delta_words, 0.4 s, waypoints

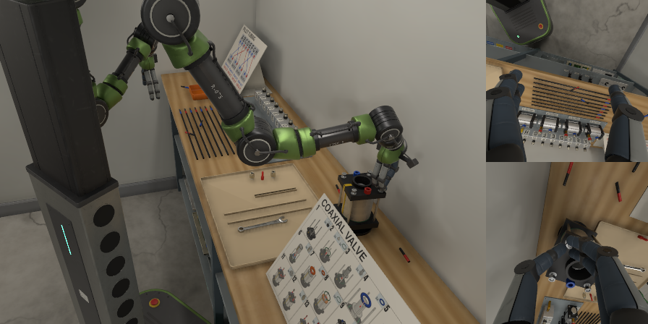R 427 730 993, -1 100 0, -78 -1 -62, 1, tips 0 -9 145, 12 8 147, -12 9 148. L -360 645 1492, 0 100 0, -44 0 90, 126, tips 0 75 145, 12 -74 147, -12 -74 147. Base. Camera 1780, 0 55 83, 100 -1 0

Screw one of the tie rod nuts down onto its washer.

R left 5 up 2 away 3 tipaway 1 ccw 56 open 1i500499500m500498498 L right 0 tipaway 0 B500500500
